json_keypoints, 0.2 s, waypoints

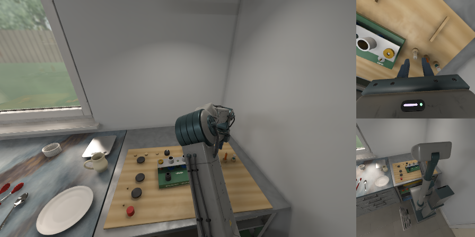R 566 -178 1015, 0 0 -100, 59 -81 0, 32. Base. Camera 14 137 1539, 87 -13 -48, -14 -99 0
{"arm": {"points": [566.0, -177.7, 1135.3, 550.2, -156.6, 1015.3, 581.0, -198.8, 1015.2]}, "base": [0.0, 0.0, 0.000]}

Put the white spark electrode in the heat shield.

{"arm": {"points": [561.9, -177.1, 1121.2, 547.4, -156.0, 1001.1, 577.8, -198.5, 1001.3]}}
